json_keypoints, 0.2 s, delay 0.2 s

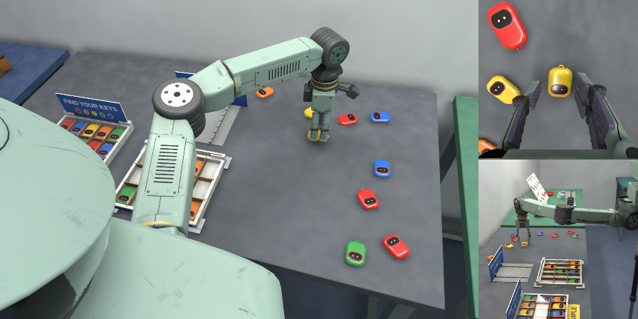R 838 -136 36, 0 1 -100, -99 -14 0, 52. Base. Camera 117 -201 736, 60 26 -75, 30 -95 -9
{"arm": {"points": [838.0, -136.7, 155.7, 873.3, -131.1, 35.6, 801.7, -141.0, 35.8]}, "base": [0.0, 0.0, 0.000]}

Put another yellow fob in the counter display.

{"arm": {"points": [835.5, -135.7, 155.0, 871.6, -132.2, 35.0, 799.7, -139.2, 34.9]}, "base": [0.0, 0.1, 0.000]}
